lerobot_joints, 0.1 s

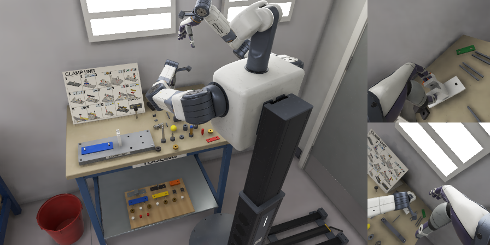R joints 79 15 -43 96 41 -115 49, 593 -73 461, 0 0 -100, 100 0 0, 96, tips 15 -12 123, 21 106 124, 4 106 125, -13 107 122, -28 104 102. L joints 64 0 -66 48 41 -54 25, 714 -56 127, 0 0 -100, -92 39 0, 38, tips 15 -18 124, 24 -71 125, 6 -72 126, -10 -42 56, -22 -42 51. Torso joints 837. Base. Camera -511 666 1015, 64 -43 -63, -54 -84 2
{"right_j1.pos": 78.5, "right_j2.pos": 15.4, "right_j3.pos": -42.9, "right_j4.pos": 96.2, "right_j5.pos": 41.3, "right_j6.pos": -115.3, "right_j7.pos": 48.8, "right_grip.pos": 100, "right_thumb_x.pos": 14.9, "right_thumb_y.pos": -12.0, "right_thumb_z.pos": 123.1, "right_index_x.pos": 21.1, "right_index_y.pos": 105.6, "right_index_z.pos": 124.2, "right_middle_x.pos": 3.9, "right_middle_y.pos": 106.3, "right_middle_z.pos": 125.3, "right_ring_x.pos": -12.5, "right_ring_y.pos": 106.7, "right_ring_z.pos": 121.6, "right_little_x.pos": -28.1, "right_little_y.pos": 104.4, "right_little_z.pos": 102.2, "left_j1.pos": 63.6, "left_j2.pos": -0.2, "left_j3.pos": -65.9, "left_j4.pos": 47.8, "left_j5.pos": 40.5, "left_j6.pos": -53.9, "left_j7.pos": 24.7, "left_grip.pos": 40, "left_thumb_x.pos": 14.7, "left_thumb_y.pos": -17.9, "left_thumb_z.pos": 124.5, "left_index_x.pos": 23.9, "left_index_y.pos": -71.3, "left_index_z.pos": 125.3, "left_middle_x.pos": 6.2, "left_middle_y.pos": -71.5, "left_middle_z.pos": 125.8, "left_ring_x.pos": -9.7, "left_ring_y.pos": -42.0, "left_ring_z.pos": 56.2, "left_little_x.pos": -21.9, "left_little_y.pos": -41.5, "left_little_z.pos": 51.0, "t1.pos": 836.6, "forward.pos": 0.0, "left.pos": 0.0, "turn_left.pos": 0.0}

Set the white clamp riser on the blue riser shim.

{"right_j1.pos": 78.5, "right_j2.pos": 15.4, "right_j3.pos": -42.8, "right_j4.pos": 96.4, "right_j5.pos": 41.3, "right_j6.pos": -115.4, "right_j7.pos": 48.9, "right_grip.pos": 100, "right_thumb_x.pos": 14.9, "right_thumb_y.pos": -12.0, "right_thumb_z.pos": 123.1, "right_index_x.pos": 21.1, "right_index_y.pos": 105.6, "right_index_z.pos": 124.3, "right_middle_x.pos": 3.9, "right_middle_y.pos": 106.3, "right_middle_z.pos": 125.3, "right_ring_x.pos": -12.6, "right_ring_y.pos": 106.7, "right_ring_z.pos": 121.6, "right_little_x.pos": -28.1, "right_little_y.pos": 104.4, "right_little_z.pos": 102.2, "left_j1.pos": 63.6, "left_j2.pos": 0.0, "left_j3.pos": -65.9, "left_j4.pos": 48.3, "left_j5.pos": 40.5, "left_j6.pos": -54.2, "left_j7.pos": 24.9, "left_grip.pos": 25, "left_thumb_x.pos": 17.7, "left_thumb_y.pos": -45.9, "left_thumb_z.pos": 117.5, "left_index_x.pos": 22.7, "left_index_y.pos": -58.6, "left_index_z.pos": 122.4, "left_middle_x.pos": 6.2, "left_middle_y.pos": -57.6, "left_middle_z.pos": 120.7, "left_ring_x.pos": -10.7, "left_ring_y.pos": -42.8, "left_ring_z.pos": 55.4, "left_little_x.pos": -21.5, "left_little_y.pos": -41.4, "left_little_z.pos": 51.3, "t1.pos": 836.8, "forward.pos": 0.0, "left.pos": 0.1, "turn_left.pos": 0.0}
